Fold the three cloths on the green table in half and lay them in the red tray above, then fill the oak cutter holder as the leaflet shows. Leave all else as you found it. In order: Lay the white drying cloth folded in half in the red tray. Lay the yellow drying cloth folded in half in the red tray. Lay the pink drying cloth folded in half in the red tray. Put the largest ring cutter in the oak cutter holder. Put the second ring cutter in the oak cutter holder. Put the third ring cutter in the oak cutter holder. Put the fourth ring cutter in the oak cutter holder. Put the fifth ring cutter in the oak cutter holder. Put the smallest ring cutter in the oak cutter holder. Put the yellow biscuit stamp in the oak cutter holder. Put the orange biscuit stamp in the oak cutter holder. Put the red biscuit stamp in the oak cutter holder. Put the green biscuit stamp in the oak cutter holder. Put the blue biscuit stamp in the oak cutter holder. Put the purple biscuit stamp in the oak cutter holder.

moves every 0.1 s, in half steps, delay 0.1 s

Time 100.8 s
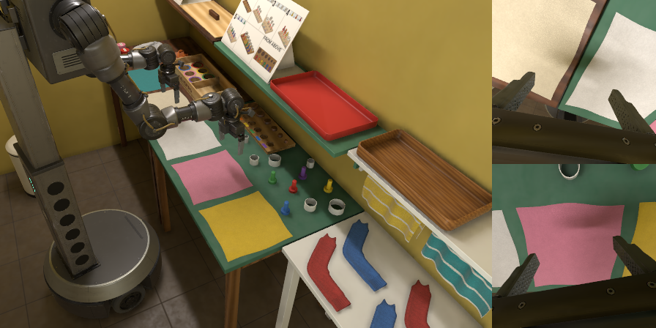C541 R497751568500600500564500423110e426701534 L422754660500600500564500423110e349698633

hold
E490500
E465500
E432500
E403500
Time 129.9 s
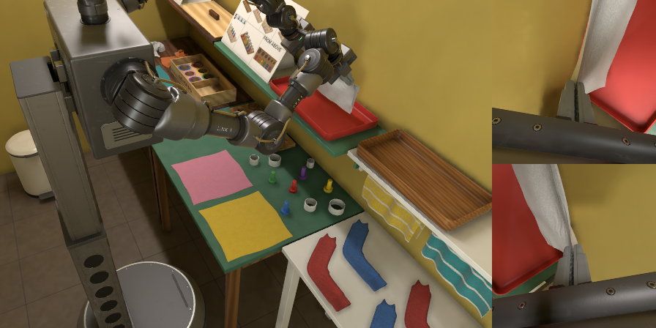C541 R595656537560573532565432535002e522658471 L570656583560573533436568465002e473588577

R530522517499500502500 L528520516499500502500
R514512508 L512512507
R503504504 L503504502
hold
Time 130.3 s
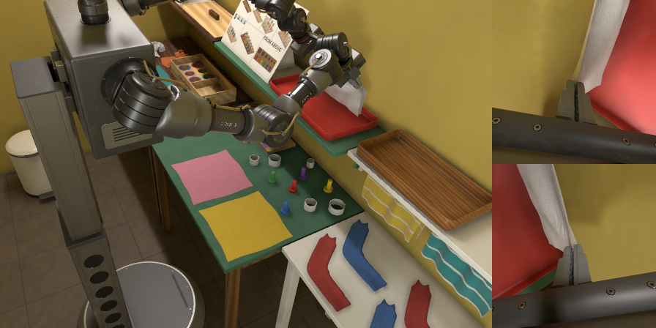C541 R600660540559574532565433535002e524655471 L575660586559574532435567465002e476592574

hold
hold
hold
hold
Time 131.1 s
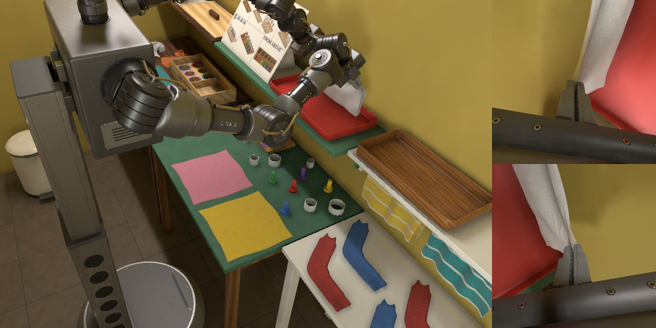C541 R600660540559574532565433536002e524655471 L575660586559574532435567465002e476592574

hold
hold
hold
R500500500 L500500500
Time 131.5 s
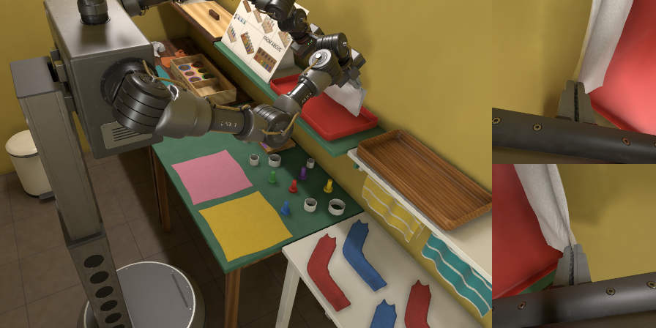C541 R600660540559574532565433536002e524655471 L575660586559574532435567465002e476592574

R507502504 L507502504
R514504508499500502500 L514504508499500502500
R517512507498500503500 L516512509498500503500
R510520503498500503500 L510520506498500503500
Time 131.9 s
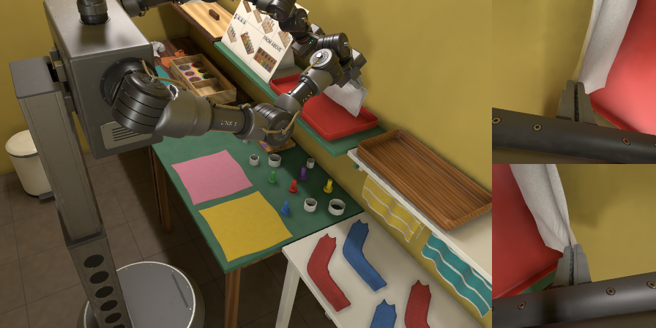C541 R602661541558575532566434536002e525653472 L577661587558575532434566464002e477595572

R495524497 L495524497
R481524489499500502500 L479524488499500502500
R469524485 L470522483
R468522484498500503500 L468522484499500502500
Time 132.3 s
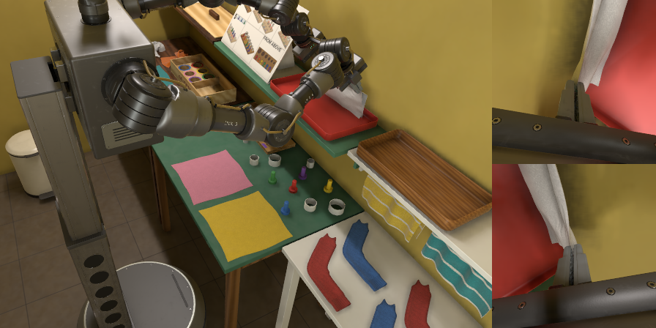C541 R601665541557576531567435536002e524655471 L577665586557576531433565464002e477597573

R470524483 L469524485498500503500
R474526485 L472526484
R474528485499500502500 L474528485
R472526484498500503500 L472526484499500502500
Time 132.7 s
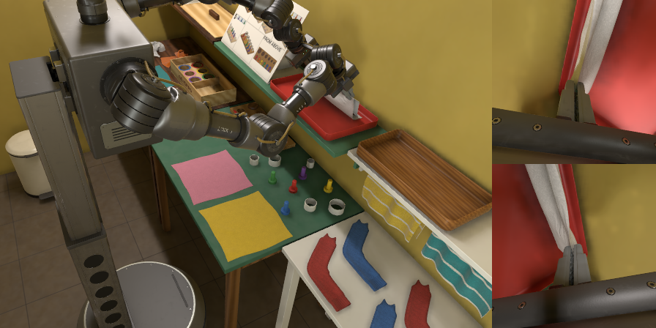C541 R595671537556577530568436537002e519664468 L570671583556577530432564463002e475596578

R470524483 L470526483498500503500
R472524484 L472524484
R472526484499500502500 L472526484
R474528485 L474526485499500502500
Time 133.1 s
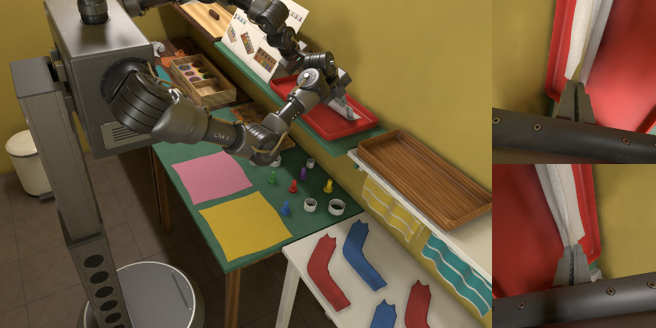C541 R589676534555578530568437537002e515671466 L564676580555578530431562462002e474597581

R474530485498500503500 L474528485
R476530486 L476528486498500503500
R476528486 L474530485
R476528486499500502500 L474530485498500503500
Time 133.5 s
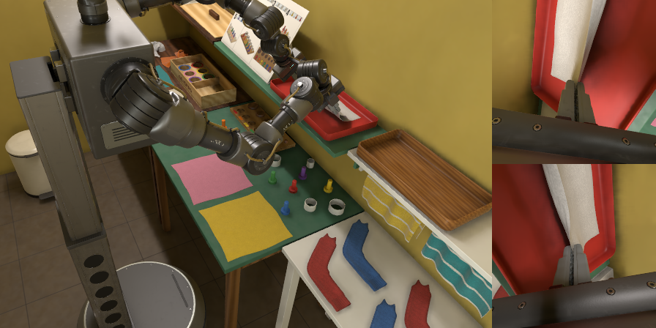C541 R584681531554579529570439538002e512675465 L560681577554579529431561462002e473598583

R476528486498500503500 L476528486
R479524488498500503500 L479524488498500503500
R483522490498500503500 L483520490
R488514493 L487516495
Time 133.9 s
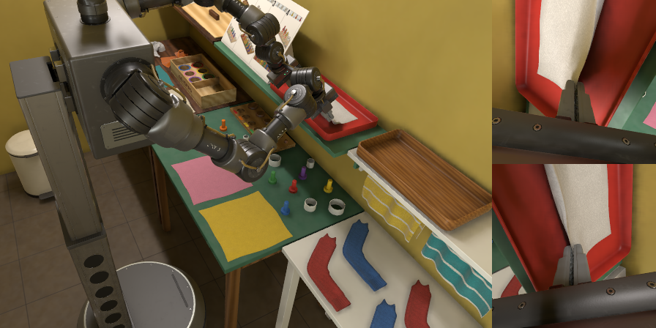C541 R580687529552580529571440538002e508680462 L555687574553580528430560462002e473601584

R493508496
hold
hold
hold
R500500500500500500515 L500500500500500500515
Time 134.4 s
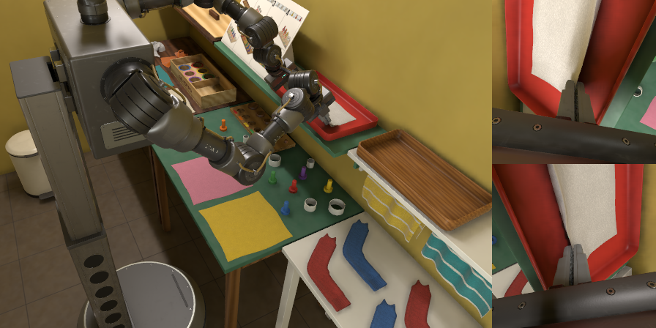C541 R578689528552581528571441539002e507681462 L553689574552581528429559461002e473602585

hold
hold
hold
hold
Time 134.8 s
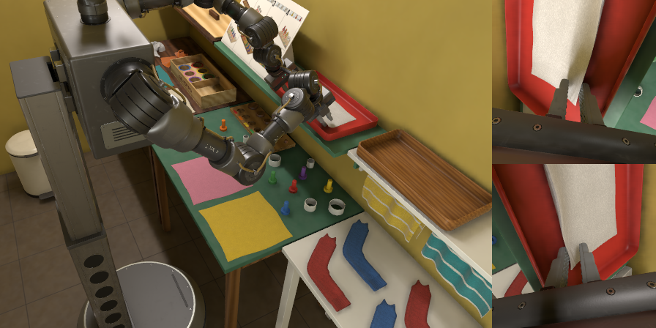C541 R578689528552581528571441539017e507681462 L553689574552581528429559461017e473602585

hold
R497494498 L497494498
R490484494 L490484494
R481472489 L481472489e495470502
R473462487 L472462484
R466458483501500498500 L467458481
